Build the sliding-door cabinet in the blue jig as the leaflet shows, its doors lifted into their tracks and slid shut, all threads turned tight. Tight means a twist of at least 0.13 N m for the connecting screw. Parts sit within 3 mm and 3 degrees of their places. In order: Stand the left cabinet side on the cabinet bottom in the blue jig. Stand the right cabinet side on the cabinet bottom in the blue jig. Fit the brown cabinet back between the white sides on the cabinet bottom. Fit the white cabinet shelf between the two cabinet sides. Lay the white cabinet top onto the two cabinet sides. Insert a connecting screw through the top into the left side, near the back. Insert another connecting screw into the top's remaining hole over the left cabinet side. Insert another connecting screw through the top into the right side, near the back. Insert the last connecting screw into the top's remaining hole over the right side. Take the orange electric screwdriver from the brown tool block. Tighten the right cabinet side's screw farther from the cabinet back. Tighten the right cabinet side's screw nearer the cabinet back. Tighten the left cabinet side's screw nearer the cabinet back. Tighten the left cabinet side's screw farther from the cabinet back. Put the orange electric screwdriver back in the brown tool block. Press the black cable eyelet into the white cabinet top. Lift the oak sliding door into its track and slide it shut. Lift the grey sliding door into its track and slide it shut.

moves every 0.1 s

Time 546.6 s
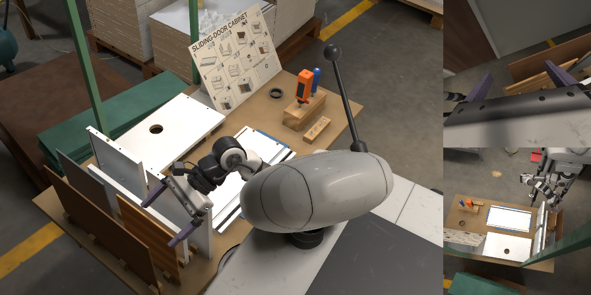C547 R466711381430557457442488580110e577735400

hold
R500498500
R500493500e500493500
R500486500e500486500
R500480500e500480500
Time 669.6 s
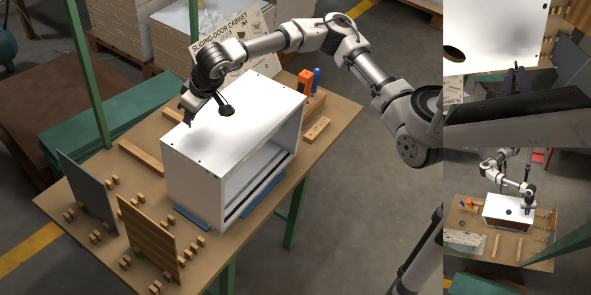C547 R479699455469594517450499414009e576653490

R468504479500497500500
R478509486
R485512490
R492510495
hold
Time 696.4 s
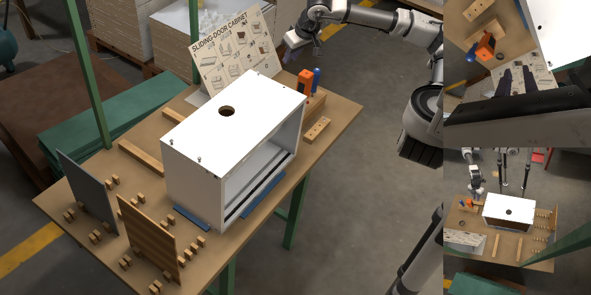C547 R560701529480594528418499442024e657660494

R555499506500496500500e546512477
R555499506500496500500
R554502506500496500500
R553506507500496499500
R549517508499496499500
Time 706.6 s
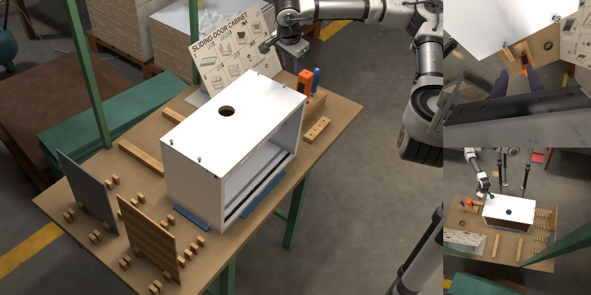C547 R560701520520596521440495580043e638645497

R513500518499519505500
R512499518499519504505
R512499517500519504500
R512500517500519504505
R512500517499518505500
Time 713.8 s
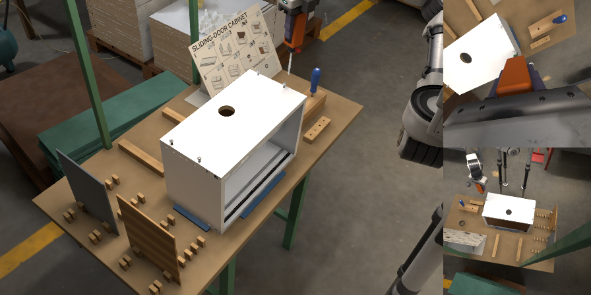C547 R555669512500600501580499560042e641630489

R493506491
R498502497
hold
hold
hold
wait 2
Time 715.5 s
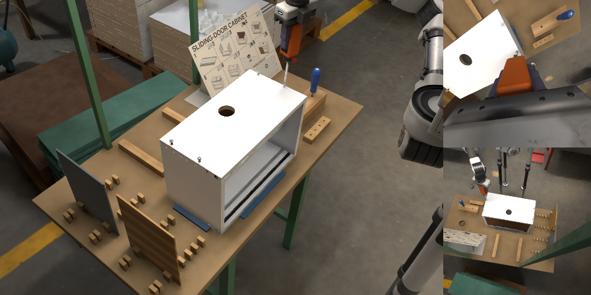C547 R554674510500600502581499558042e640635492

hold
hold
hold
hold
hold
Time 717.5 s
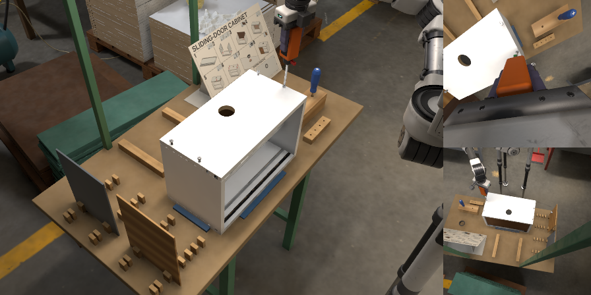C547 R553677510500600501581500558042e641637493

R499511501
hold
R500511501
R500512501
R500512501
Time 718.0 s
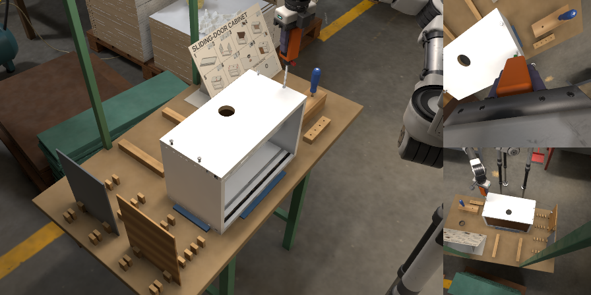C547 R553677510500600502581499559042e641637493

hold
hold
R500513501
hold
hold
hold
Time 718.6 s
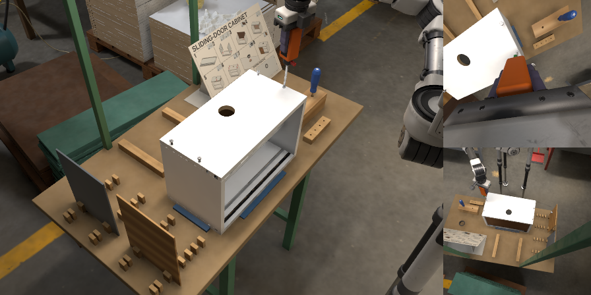C547 R553677510499600502581499559042e641637493

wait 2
R499506502
R499500502
R499497501499497500500
R500495500500492500500
R500491500501491500500
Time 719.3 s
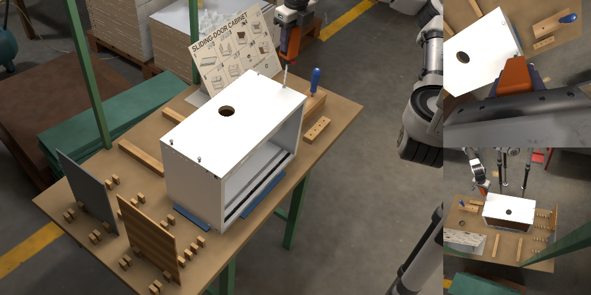C547 R553676510500600501576500565042e640637493

R500488500500492500500
R498484502
R494483504500499500500
R489488508500502500500
R484495511500503500500
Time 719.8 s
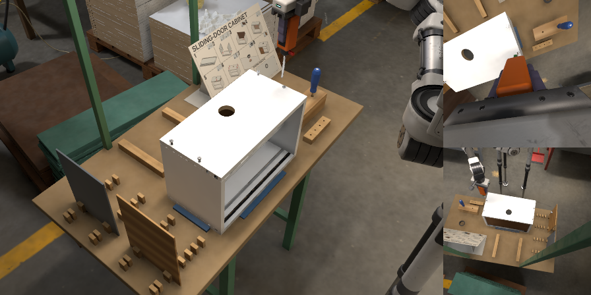C547 R550670513500600500574500567042e636635493

R482500514500504500500
R482501515501504500500
R482500514501504501500
R482500514500504501500
R482501514500504500500
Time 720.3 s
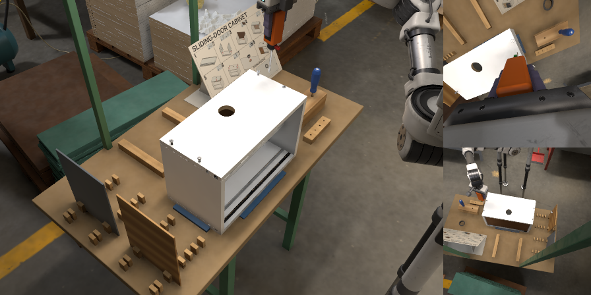C547 R541670520500600500579500562042e626635495

R482501514500503500500
R483500513501503500500
R485500511501503500500
R491500507
R497499503500501501500
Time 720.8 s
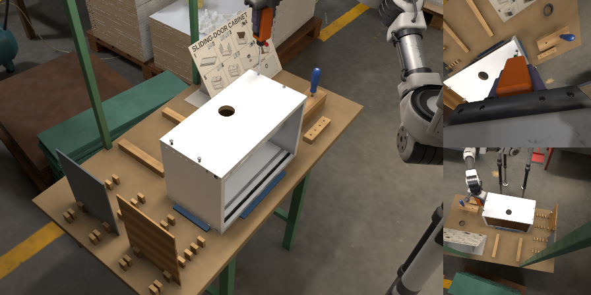C547 R534671526500600501581499558042e616635495

hold
hold
hold
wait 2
R500502499
R499506499
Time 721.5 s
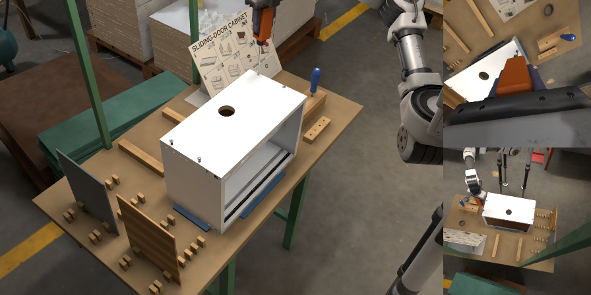C547 R534671526499600501582500558042e617636495

R499507500501500499500
R500506500
R500505499
R501505499
R501507500
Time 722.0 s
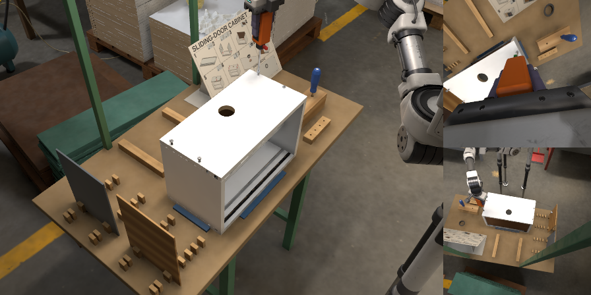C547 R534674526500600502582499558042e617637496

R500510501
hold
hold
hold
hold
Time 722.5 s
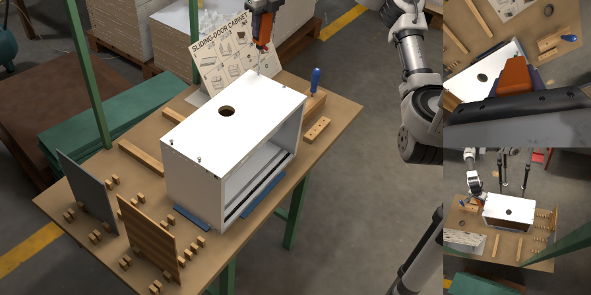C547 R534674525500600502581499558042e617637496

R500509501
R500509501
hold
hold
hold
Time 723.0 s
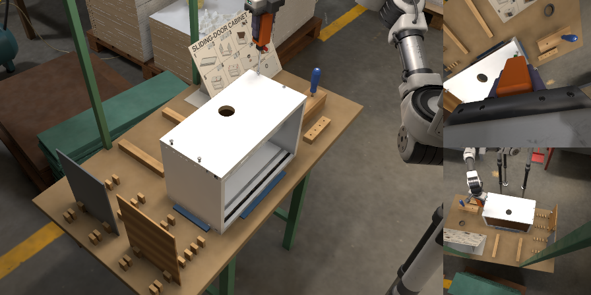C547 R534675525500600502581499558042e617637496

R500508501
R500508501
R500508501
R500509501
R500509501
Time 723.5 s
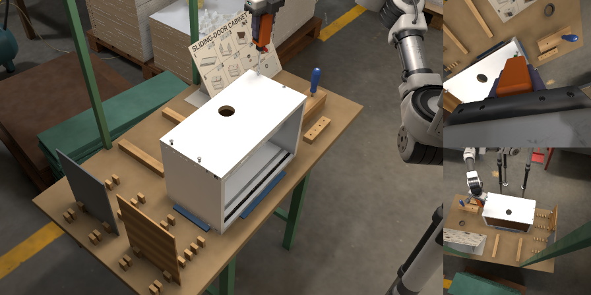C547 R534676526500600502581499558042e618637496

R500510501
R500510501
R500510501
R500511501
hold
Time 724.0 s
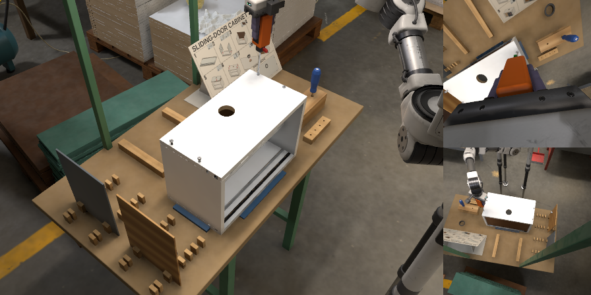C547 R534676525500600502581499558042e618638496

R500511501
R500511501
R500512501
R500512502
R500512502
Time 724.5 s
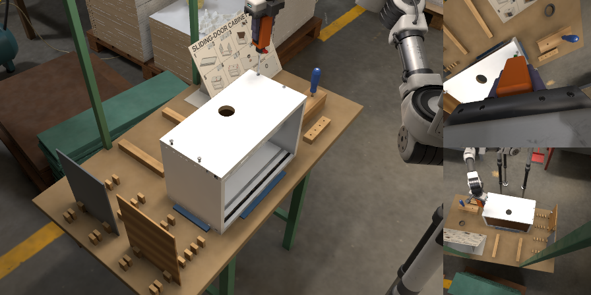C547 R534677525500600503581499558042e618638496

R500513502
hold
R500513501
hold
R500513501499502500500
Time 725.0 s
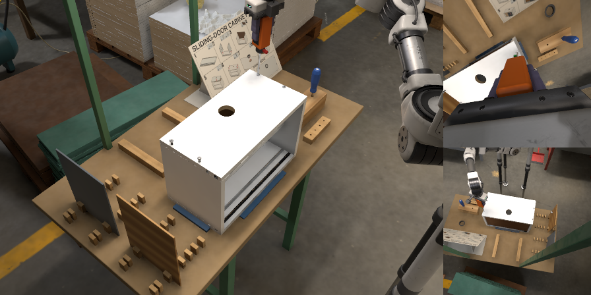C547 R534677525500600503580499559042e618638496

hold
hold
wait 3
R500506502
R500500502
R500497501499497499500
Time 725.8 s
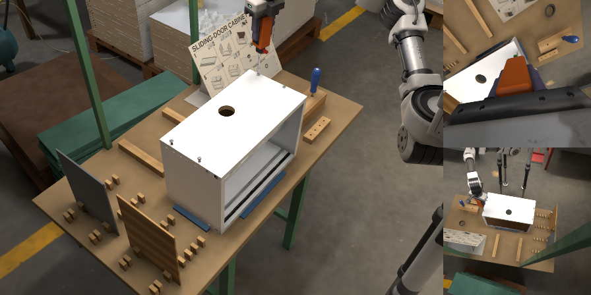C547 R534677526500600502581499559042e618638496

R500495500499492500500
R500491500500490500500
R499488499500492500500
R495484494500495500500
R490482487
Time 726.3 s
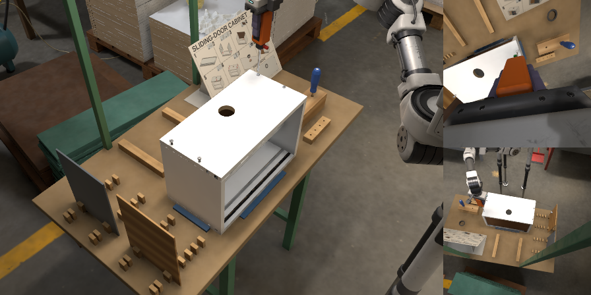C547 R533673525500600501573499569042e616637496

R481486474500498500500
R473493464
R468498458501498500500
R467499457500498500500
R467499457500498500500
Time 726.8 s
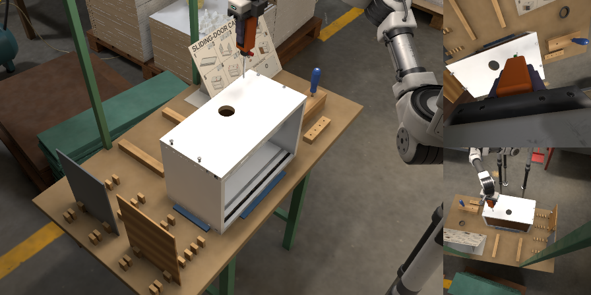C547 R520669508500600502570499571042e606633493

R467499458500498500500
R467499457500498500500
R468499457500498501500
R468498457500498501500
R468498458499498500500
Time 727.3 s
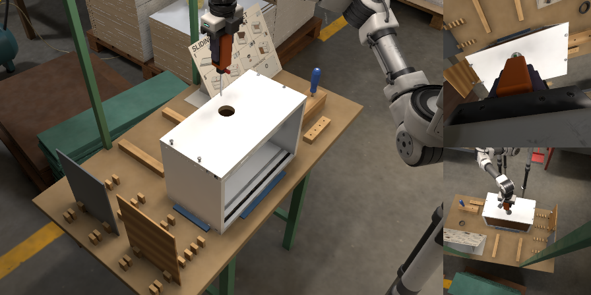C547 R502669487499600502568499573042e591632489

R467498457499498500500
R467499458500498500500
R468499458500498501500
R468498458500498501500
R469499459500498500500
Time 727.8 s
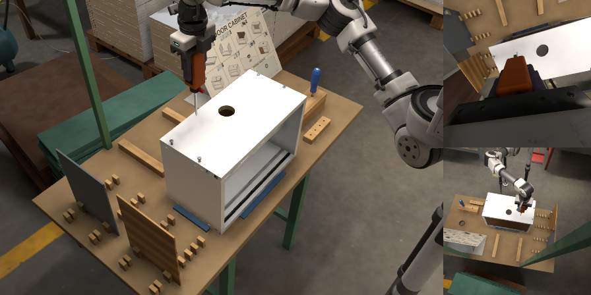C547 R485669465499600501565500576042e572631479

R470499460500498500500
R475500467
R481501474
R485503481
R488505484
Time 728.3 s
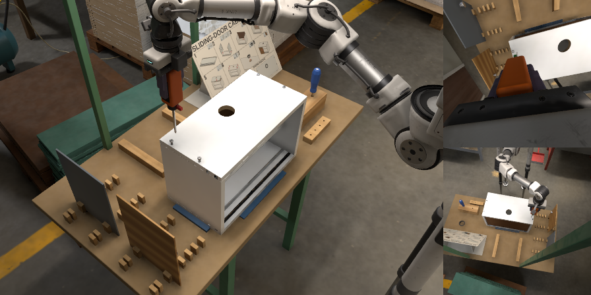C547 R473670450500600501564499577042e559633468

R493503490
hold
hold
hold
hold
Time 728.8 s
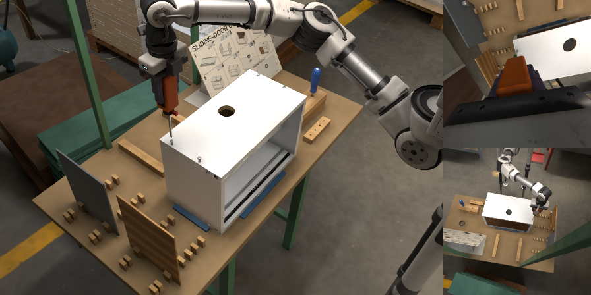C547 R471671447499600501564500577042e557633466

R500499500
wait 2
R500502500501499500500
R499505500
R499507500
R500506500
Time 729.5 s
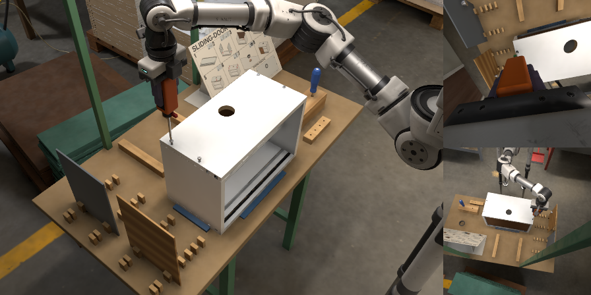C547 R470673447499600502563499577042e557634467

R501505500
R501505500
R500506500
R500509500500499500500
hold
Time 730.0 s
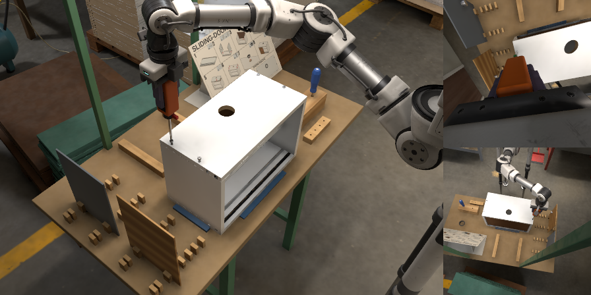C547 R471674447498600503563499578042e557635468

R499509501
hold
hold
hold
hold
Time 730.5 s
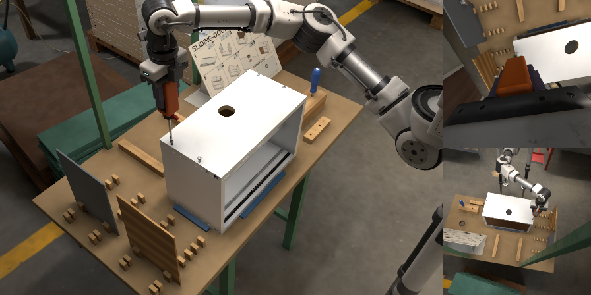C547 R471675447499600502563499578042e557635468

hold
hold
hold
hold
hold
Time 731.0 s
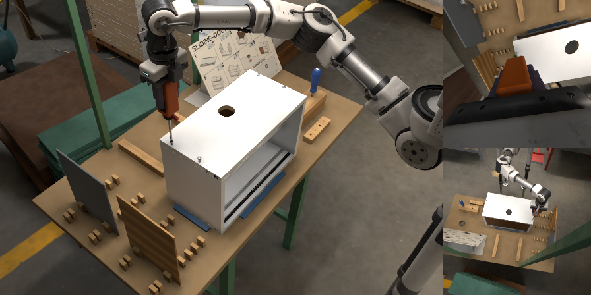C547 R471675447499600502563499578042e557635468

hold
R499506500
R499507500
R499507500
R499508501
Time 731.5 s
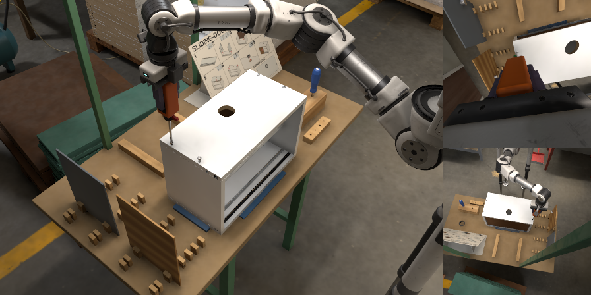C547 R471676447499600502563499578042e557635468

R499508501
R499509501
R499509500
R499509500
R499510501
